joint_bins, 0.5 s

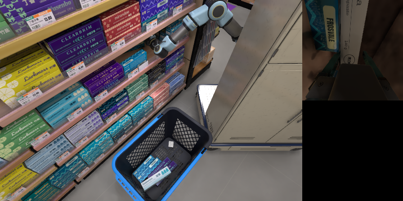R joints 5 44 16 92 -109 81 43, 850 -294 698, 44 -90 -5, 4 -4 100, 67. Torso joints 242. Camera 792 799 1402, 1 -59 -81, -100 0 -1

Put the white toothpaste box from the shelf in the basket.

128 128 128 128 128 128 128 145 128
